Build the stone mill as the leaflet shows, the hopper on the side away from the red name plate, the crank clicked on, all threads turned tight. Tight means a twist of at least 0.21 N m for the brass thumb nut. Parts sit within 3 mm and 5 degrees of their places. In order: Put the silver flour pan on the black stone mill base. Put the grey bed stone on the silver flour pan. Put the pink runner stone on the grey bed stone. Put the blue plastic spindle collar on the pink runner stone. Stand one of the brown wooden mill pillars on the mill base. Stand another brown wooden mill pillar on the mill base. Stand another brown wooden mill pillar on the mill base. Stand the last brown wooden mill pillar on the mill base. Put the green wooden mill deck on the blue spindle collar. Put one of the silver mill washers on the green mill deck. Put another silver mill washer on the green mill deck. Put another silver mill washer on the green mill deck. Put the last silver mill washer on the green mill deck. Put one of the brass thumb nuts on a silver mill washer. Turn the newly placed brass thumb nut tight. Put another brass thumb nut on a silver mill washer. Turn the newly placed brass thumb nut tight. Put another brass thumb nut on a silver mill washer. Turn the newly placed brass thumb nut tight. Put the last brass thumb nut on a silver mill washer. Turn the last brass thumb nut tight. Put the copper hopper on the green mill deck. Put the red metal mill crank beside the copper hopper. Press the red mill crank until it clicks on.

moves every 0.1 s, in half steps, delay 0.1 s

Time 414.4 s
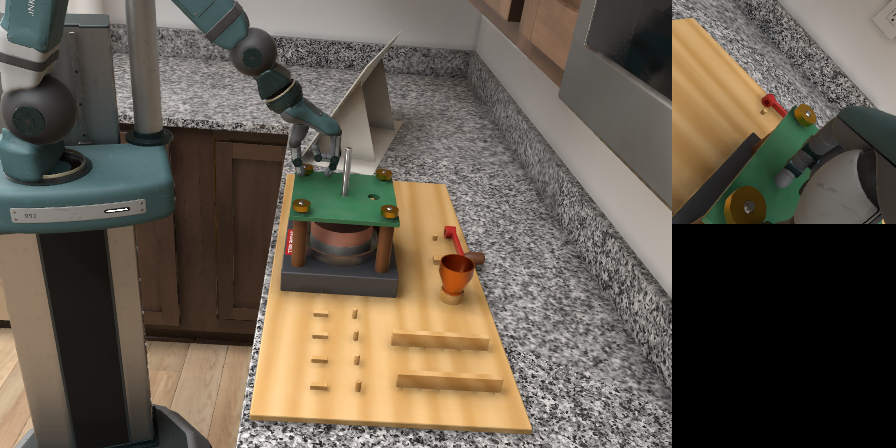C529 R499618510499600500600501507021t511521624i515571626m506543574e401511499

R500498565500486500500t508501501
R512500547500492500500t510504500
R509502519t507506499
Rt501502500
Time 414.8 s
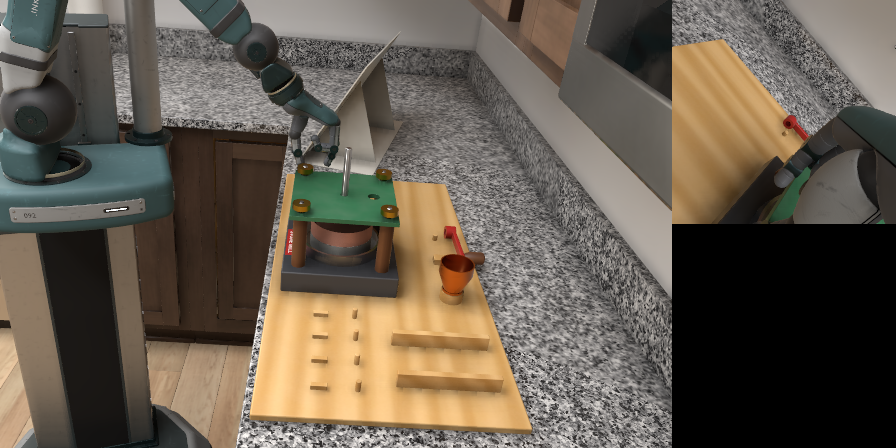C529 R499618520500600500599500516020t516522625i515571626m506543574e402511501

R496498501t498500500
R500500502500500500500
hold
hold
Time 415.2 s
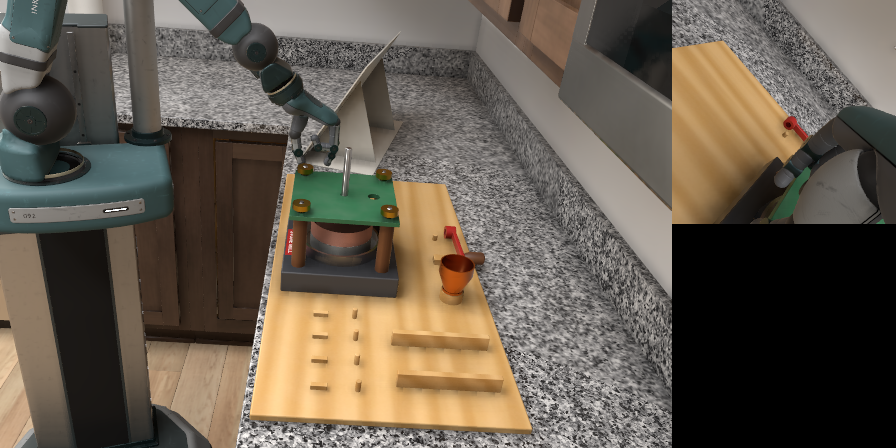C529 R499618520500600500599500516019t516523624i515571626m506543574e402511501

R500500500
hold
hold
hold
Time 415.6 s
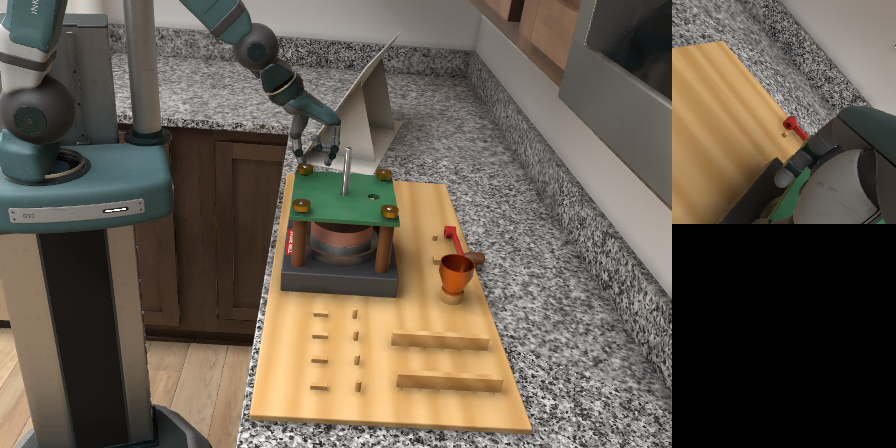C529 R499618520500600500599500516019t515523624i515571626m506543574e402511501

hold
R463500496
R435500488
R457498470500506500500
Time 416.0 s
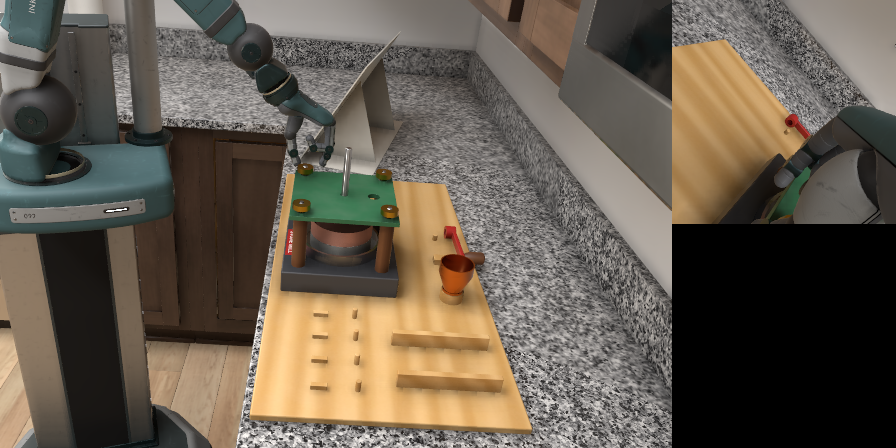C529 R495619520500600500599500516019t515523624i515571626m506543574e400511501

R503500455498510500500
R527504467493498497500
R522506484487484492500i498500499
R507502493482474491500
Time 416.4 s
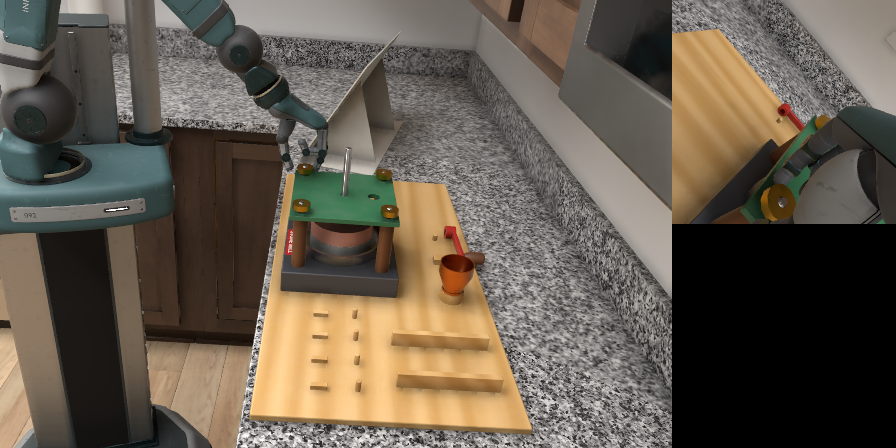C529 R494619514502600497599499516020t515523624i516571626m506543574e397510500

R500500502480472491500
R501500506481474493500
R500500502481474493500
R496500503481474493500
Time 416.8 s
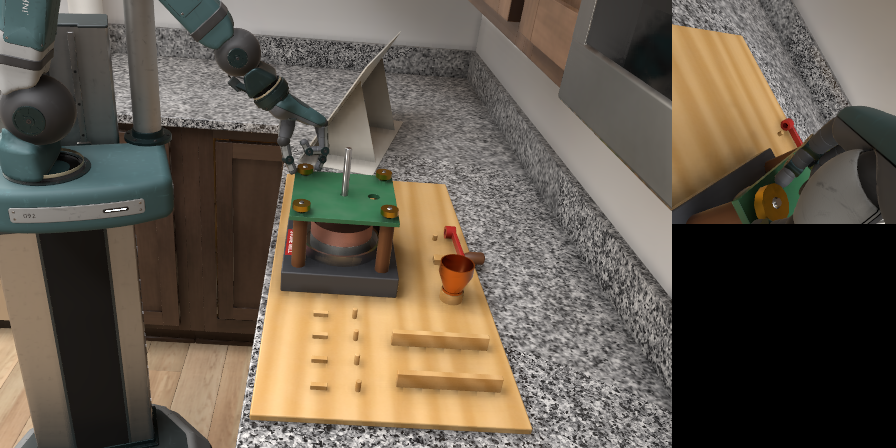C529 R495619514510598484594496535019t515523624i515571625m506543574e397510500

R495500505483476493500
R497502505482478491500
R496502503484478490500
R496500503484478488500
